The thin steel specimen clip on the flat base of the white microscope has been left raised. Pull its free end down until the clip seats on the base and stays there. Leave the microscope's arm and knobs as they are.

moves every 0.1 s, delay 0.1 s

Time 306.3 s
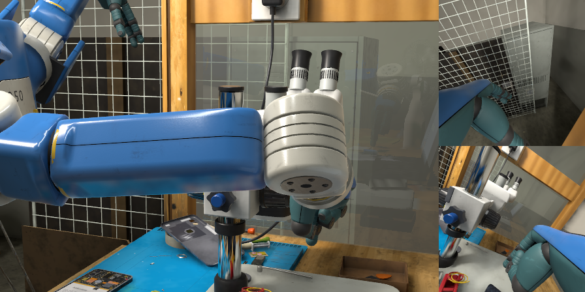C510 R532551411498591541555467577000t521544580i517546624m506544574e444521390 L457490545541590484487489401096t515512623i521394624m504394625e431434608

hold
hold
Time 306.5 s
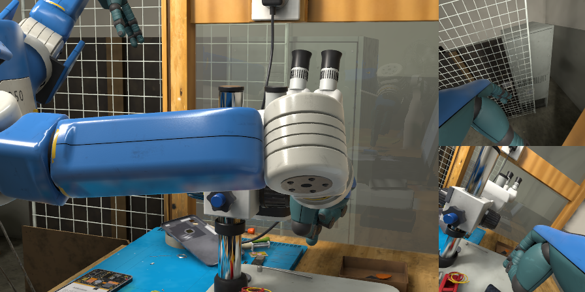C510 R532551411498591541556467576000t521544580i517546624m506544574e443521390 L457490545541590484487489401096t515512623i521394624m504394625e431434608

hold
Rt499500508i499510503m500500504
Rt498492528i498526505m499501520
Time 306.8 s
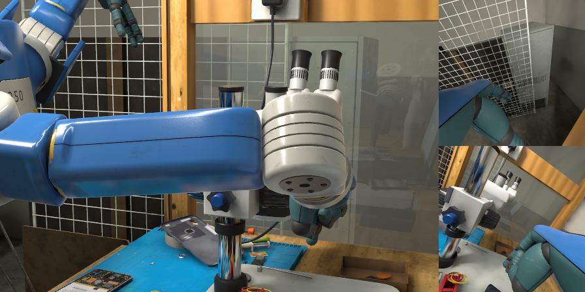C510 R532551411498591541556467576000t521544580i517547624m506544574e443521390 L457490545541590484487489401096t515512623i521394624m504394625e431434608

Rt496469543i501546503m498522542
Rt495451535i503547498m498555545
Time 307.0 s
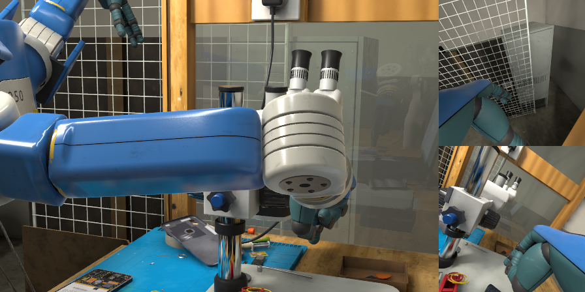C510 R532551411498591541556467576000t520542597i516562628m506543587e443521390 L457490545541590484487489401096t515512623i521394624m504394625e431434608

Rt496451516i505531496m499554530
Rt498472502i504518496m500538510
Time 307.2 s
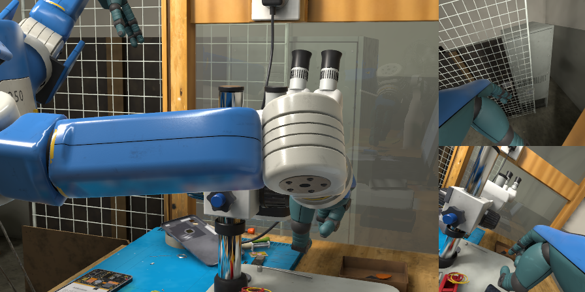C510 R532551411498591541556467576059t516510625i518593628m504576622e443521390 L457490545541590484487489401096t515512623i521394624m504394625e431434608

Rt499487498m500519500
Rt500494499
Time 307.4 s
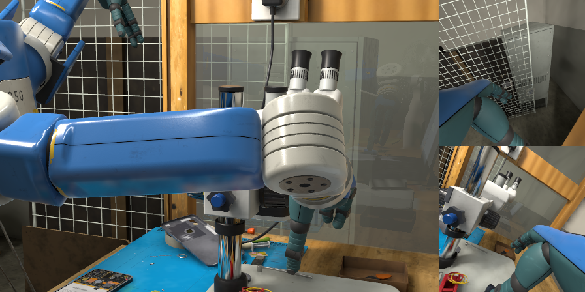C510 R532551411498591541556467576092t515492624i521600626m504598626e443521390 L457490545541590484487489401096t515512623i521394624m504394625e431434608

hold
Rm500502500
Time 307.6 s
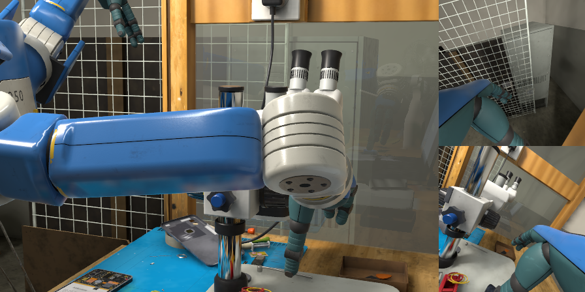C510 R532551411498591541556467576096t515489623i521605625m504605625e443521390 L457490545541590484487489401096t515512623i521394624m504394625e431434608

Rm500501500
hold
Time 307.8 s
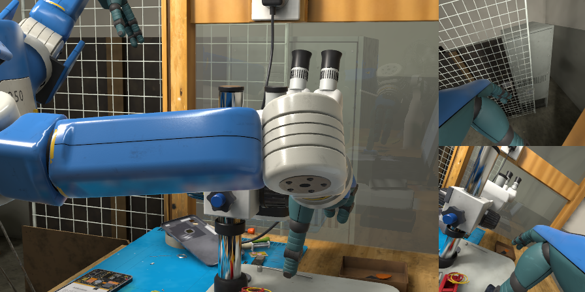C510 R532551411498591541556467576096t515488623i521605624m504606625e443521390 L457490545541590484487489401096t515512623i521394624m504394625e431434608

hold
hold
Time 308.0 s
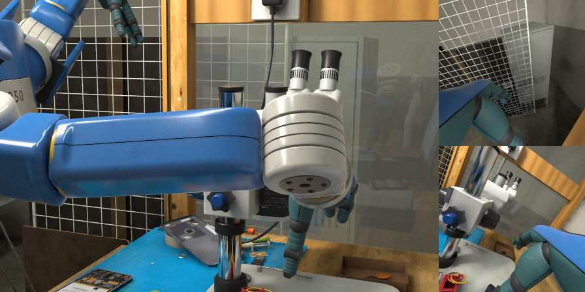C510 R532551411498591541556467576096t515487623i521605624m504606625e443521390 L457490545541590484487489401096t515512623i521394624m504394625e431434608

hold
hold
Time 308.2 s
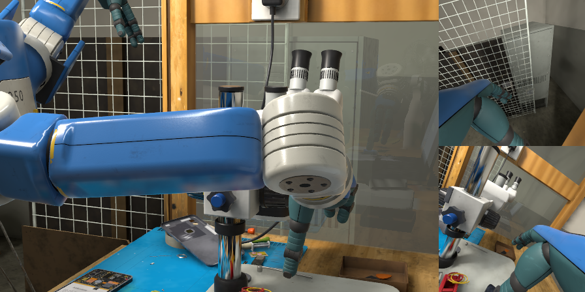C510 R532551411498591541556467576096t515488623i521605624m504606625e443521390 L457490545541590484487489401096t515512623i521394624m504394625e431434608

hold
hold
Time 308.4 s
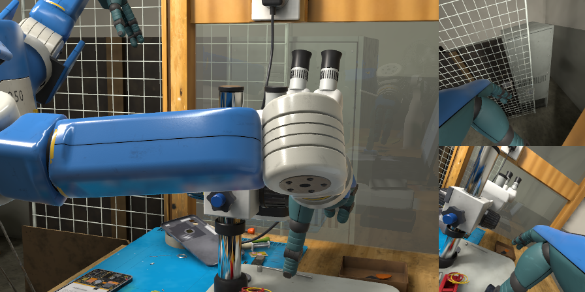C510 R532551411498591541556467576096t515488623i521605624m504606625e443521390 L457490545541590484487489401096t515512623i521394624m504394625e431434608

done
